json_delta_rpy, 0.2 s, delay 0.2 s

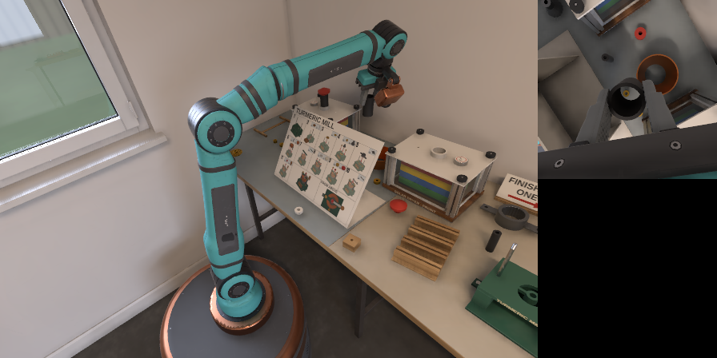R 716 2 297, 9 34 -94, 97 -26 0, 34. Base. Camera -32 -697 754, 33 73 -60, 85 -51 -15

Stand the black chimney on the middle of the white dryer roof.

{"arm": {"position": {"x": 13.5, "y": -51.9, "z": -6.1}, "grip": 0.23}}
